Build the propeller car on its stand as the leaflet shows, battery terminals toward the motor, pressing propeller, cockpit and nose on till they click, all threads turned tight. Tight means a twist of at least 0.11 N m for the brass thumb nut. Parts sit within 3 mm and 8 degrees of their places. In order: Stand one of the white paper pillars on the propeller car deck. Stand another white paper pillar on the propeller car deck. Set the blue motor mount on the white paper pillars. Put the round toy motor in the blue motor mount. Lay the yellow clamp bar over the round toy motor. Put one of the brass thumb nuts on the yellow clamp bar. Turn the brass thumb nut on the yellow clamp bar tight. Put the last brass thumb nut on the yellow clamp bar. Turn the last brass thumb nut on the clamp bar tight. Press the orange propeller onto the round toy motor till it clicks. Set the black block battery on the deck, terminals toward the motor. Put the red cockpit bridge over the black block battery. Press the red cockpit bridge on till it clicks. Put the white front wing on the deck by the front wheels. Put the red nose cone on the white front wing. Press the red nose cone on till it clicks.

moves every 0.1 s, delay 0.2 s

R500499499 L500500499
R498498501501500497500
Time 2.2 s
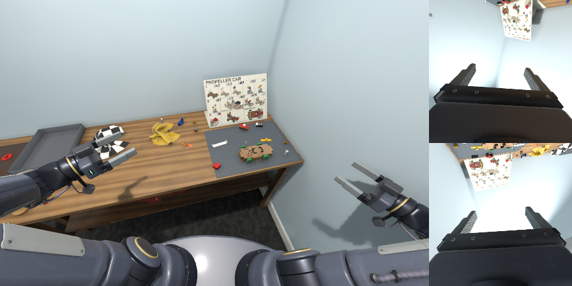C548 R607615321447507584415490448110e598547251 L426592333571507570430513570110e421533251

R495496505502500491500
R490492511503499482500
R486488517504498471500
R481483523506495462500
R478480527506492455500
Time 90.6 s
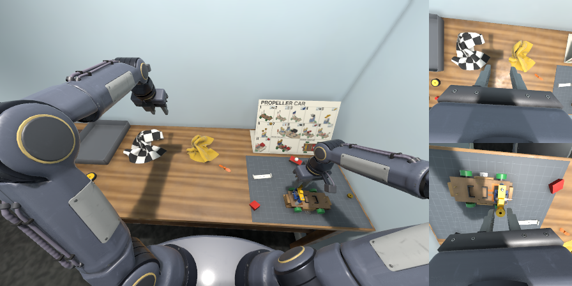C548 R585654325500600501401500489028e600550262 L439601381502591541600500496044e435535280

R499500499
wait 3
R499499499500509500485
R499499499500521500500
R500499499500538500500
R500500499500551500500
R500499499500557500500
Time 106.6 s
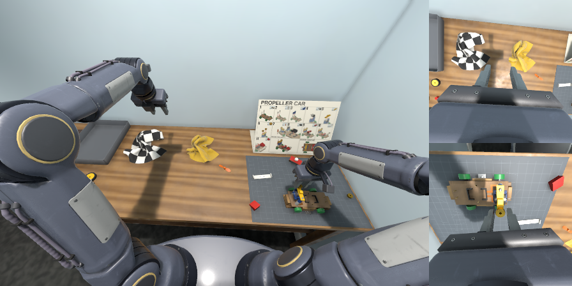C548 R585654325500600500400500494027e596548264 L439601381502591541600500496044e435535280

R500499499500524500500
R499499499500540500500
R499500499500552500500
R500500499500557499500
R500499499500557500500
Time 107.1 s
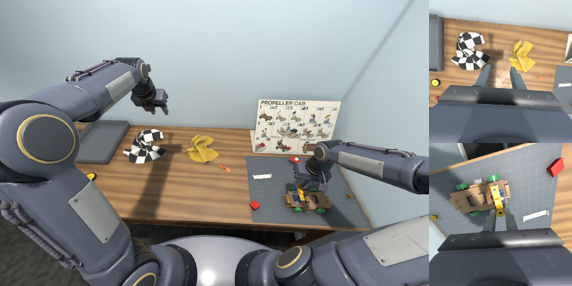C548 R585654325500600500404500528020e595547264 L439601381502591541600500496044e435535280

R500499499500557500491
R500499499500558500500
R499499499500557499500e496499502
R499499499500557500500
R500499499500557500500
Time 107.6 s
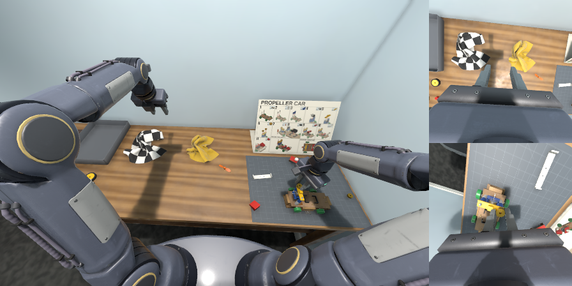C548 R585654325500600500474500597019e591544266 L439601381502591541600500496044e435535280

R500499499500557500500
R500499499500558500500
R499499499500557500500
R499499499499556500500
R499499499499556500500
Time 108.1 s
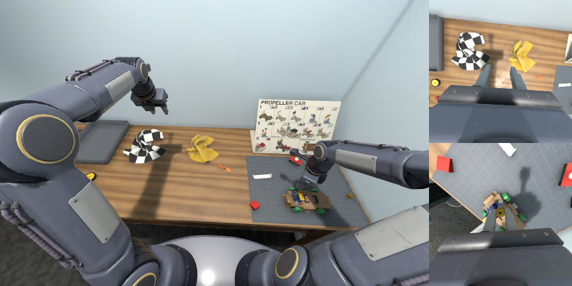C548 R585654325500600500570500571019e588543266 L439601381502591541600500496044e435535280

R500499499500557500500
R500499499500557500500
R500499499500556500500
R499499499500556500500
R499499499500558500500
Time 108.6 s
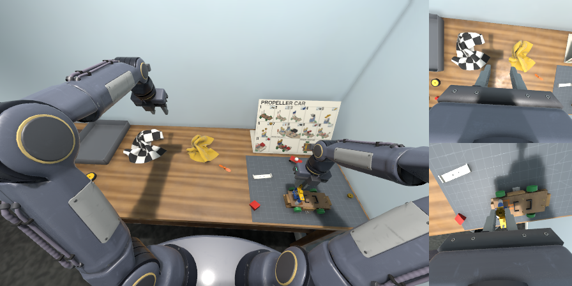C548 R585654325500600500597500476019e585542268 L439601381502591541600500496044e435535280

R500499499500556500500
R500499499500557500500
R500499499500558500500
R499499499500557500500e497499502
R499500499500556500500
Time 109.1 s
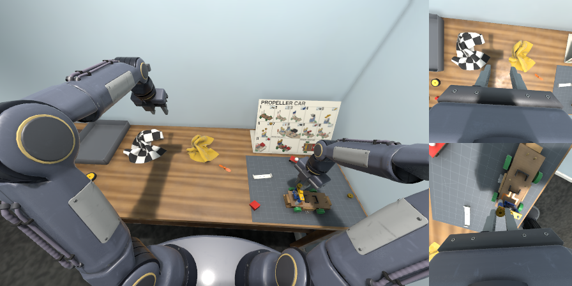C548 R585654325500600500530500405019e581540269 L439601381502591541600500496044e435535280

R500500499500557500500
R500499499500557500500
R500499499500556500500
R500499499500554500500
R500499499500546500500
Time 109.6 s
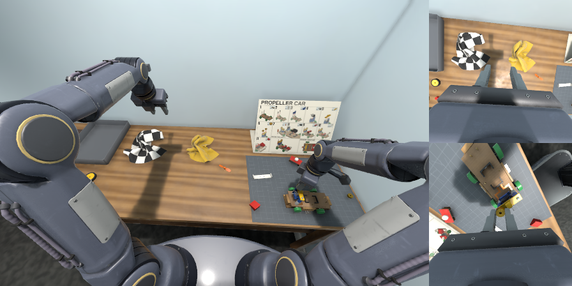C548 R585654325500600500434500425019e579539270 L439601381502591541600500496044e435535280

R499499499500534500500
R499500499500518500500
hold
R500499499
hold
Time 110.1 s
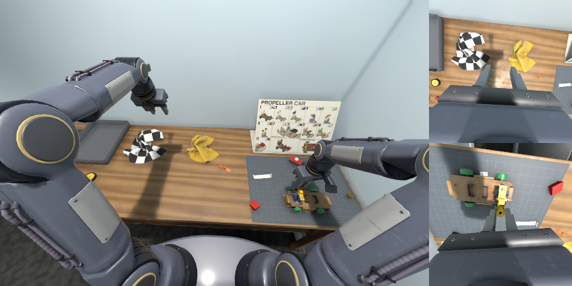C548 R585654325500600501401500487019e576539271 L439601381502591541600500496044e435535280

R500499499500497500510
R500499499500489500508
R500499499500477500500
R500499499500462500500
R500499499500451500500
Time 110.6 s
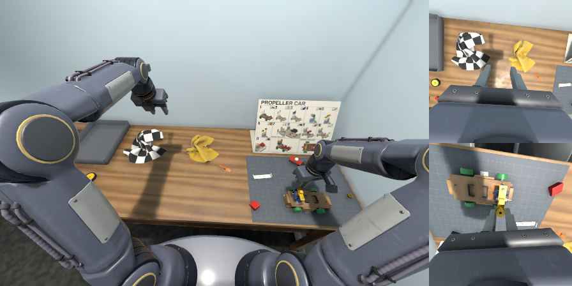C548 R585654325500600500402500481019e576539271 L439601381502591541600500496044e435535280

R499499499500448500500
R499499499500447500500
R499500499500447500500e509503498
R500500499500447500500
R500499499500446500500
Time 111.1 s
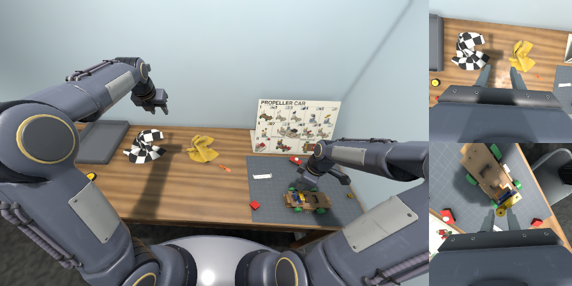C548 R585654325500600500448500415027e579539270 L439601381502591541600500496044e435535280

R500499499500447500500
R500499499500447500500
R500499499500447500500
R499499499500446500500
R499499499500450500500
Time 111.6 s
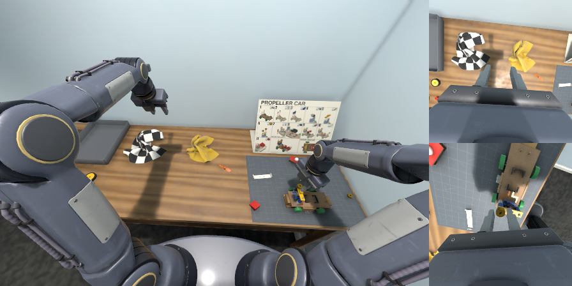C548 R585654325500600500540500408027e582541269 L439601381502591541600500496044e435535280

R500499499500457500500
R500500499500468500500
R500500499500484500500
R499499500500494500500
hold
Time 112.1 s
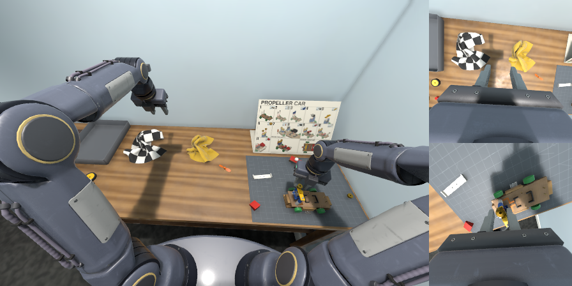C548 R585654325500600500594500466027e584541268 L439601381502591541600500496044e435535280

hold
R500500499500505500486
R500500499500509500500
R500499499500516500500
R499499499500521500500
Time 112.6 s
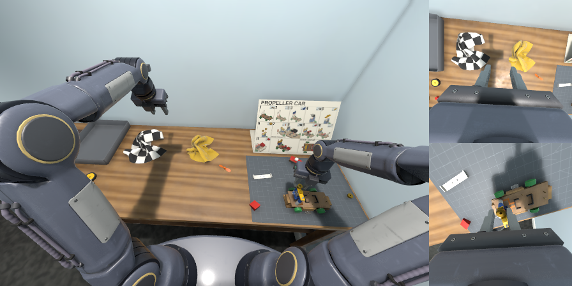C548 R585654325500600499595500469027e584542268 L439601381502591541600500496044e435535280

R499499499500524500500
R500499499500523500500
R500499499500524500491
R500499499500524500500
R499499499500524500500
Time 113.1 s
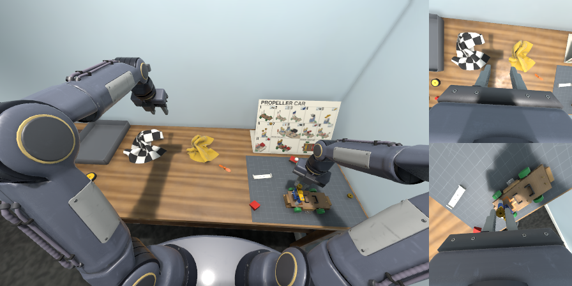C548 R585654325500600499578500438020e583541269 L439601381502591541600500496044e435535280

R499499499500524500500
R499499499500524500500
R499499499500523500500
R499499499500523500500e501500499
R500499499500523500500
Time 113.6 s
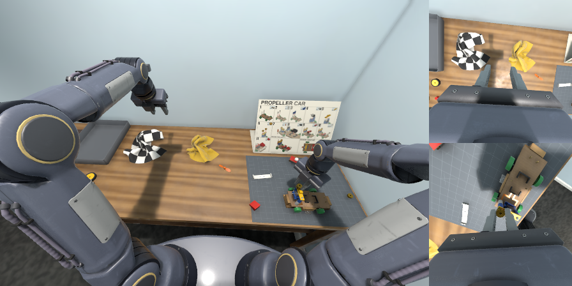C548 R585654325500600499544500410019e582541269 L439601381502591541600500496044e435535280

R500499499500524500500
R499499499500524500500
R499499499500524500500
R499499499500523500500
R500499499500524500500
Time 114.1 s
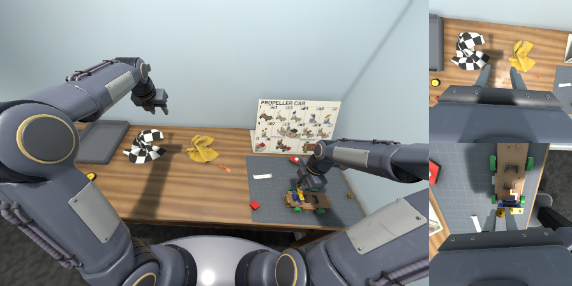C548 R585654325500600500502500400019e581540269 L439601381502591541600500496044e435535280

R500499499500524500500
R499499499500524500500
R499499499500522500500
R499499499500517500500
R499499499500512500500
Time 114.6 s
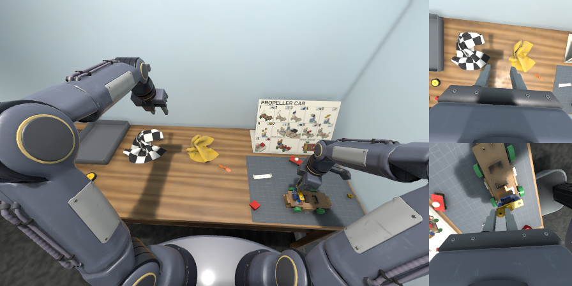C548 R585654325500600500460500408019e580540270 L439601381502591541600500496044e435535280

R499499499500509500500
R500499499500500500500
hold
hold
hold
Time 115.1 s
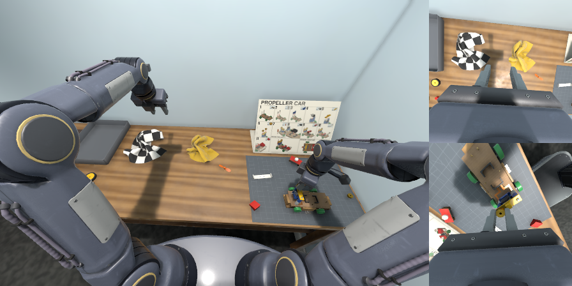C548 R585654325500600500443500418019e579540270 L439601381502591541600500496044e435535280

hold
R499499500500501500500
R499499500500510500500
R500499499500518500500
R500499498500520500500
R500499498500518500500
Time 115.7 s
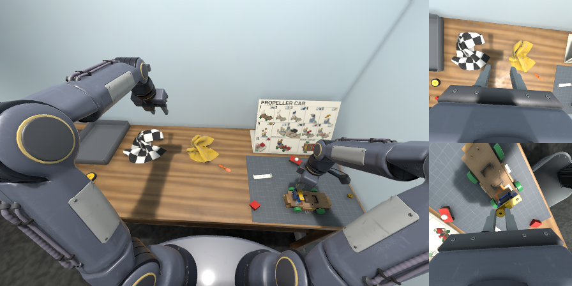C548 R585654326500600500440500420019e579540271 L439601381502591541600500496044e435535280

R500499498500511500500
hold
hold
R499499499500501500518
hold
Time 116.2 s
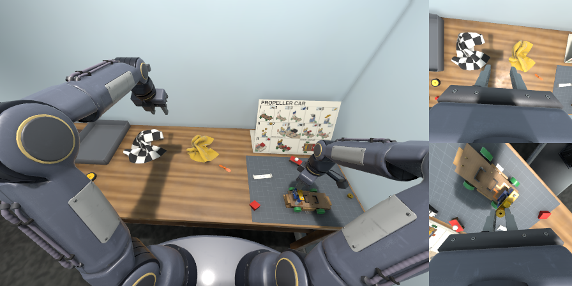C548 R585654325500600500424500436019e578539270 L439601381502591541600500496044e435535280

hold
hold
R500499499
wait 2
R500496500
R502491500500498499500
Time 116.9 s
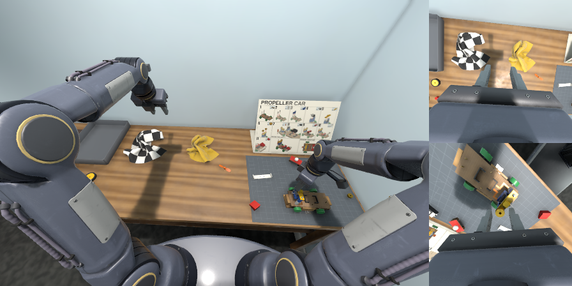C548 R585654325500600500423500436037e578539271 L439601381502591541600500496044e435535280

R507486504501491497500
R513484508501482495500
R522487513501471491500
R528493517500462488500
R531503520498455486500
